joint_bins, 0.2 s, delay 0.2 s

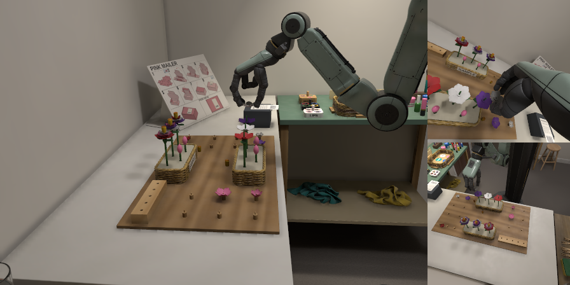R joints -19 7 131 0 -98 0, 529 175 984, 6 2 -100, 94 33 6, 33, tips 20 30 149, 31 81 150, 9 81 150, -14 49 75. Torso joints 664. Base. Camera -197 1060 1261, 67 -66 -34, -72 -70 -4

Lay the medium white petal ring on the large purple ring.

123 126 125 125 132 132 38 128 128 128 128 128 128 128 128 128 128 128 128 128 128 128 128
